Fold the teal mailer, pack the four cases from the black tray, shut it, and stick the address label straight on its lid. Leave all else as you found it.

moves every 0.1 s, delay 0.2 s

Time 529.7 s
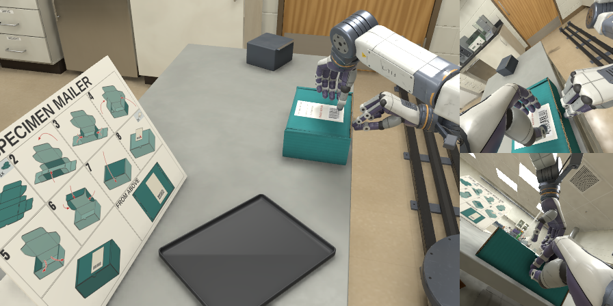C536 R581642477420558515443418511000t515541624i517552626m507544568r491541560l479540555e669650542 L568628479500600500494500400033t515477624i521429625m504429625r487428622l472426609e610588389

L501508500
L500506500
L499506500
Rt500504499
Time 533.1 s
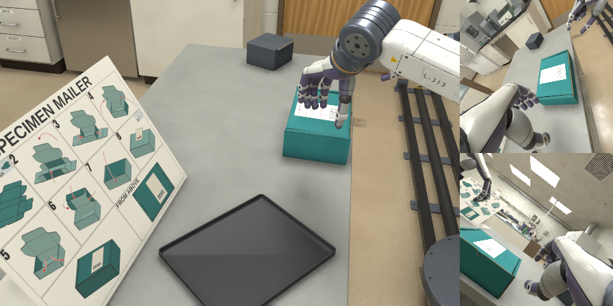C536 R597618505430571505429429505026t515518624i515575625m507544575r490540566l479539559e675641571 L552609434500600500528500404062t515491625i521415626m504414626r487414622l472412609e622578366

done
